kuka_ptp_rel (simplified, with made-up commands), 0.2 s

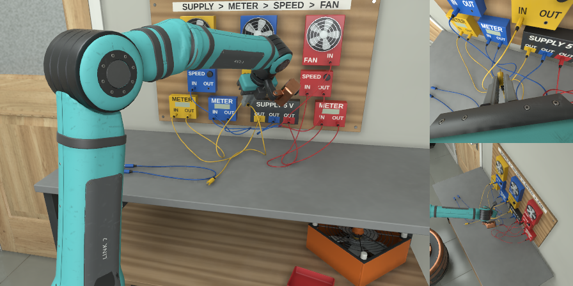R joints 5 5 94 39 65 108, 786 71 200, 36 55 -76, 83 -56 -1, 11. Camera -182 -471 499, 76 53 -37, 57 -82 -2

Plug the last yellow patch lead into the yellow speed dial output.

PTP_REL {A1 -1.77, A2 0.84, A3 -1.71, A4 -5.53, A5 -7.39, A6 14.45}
GRIP(0.4)
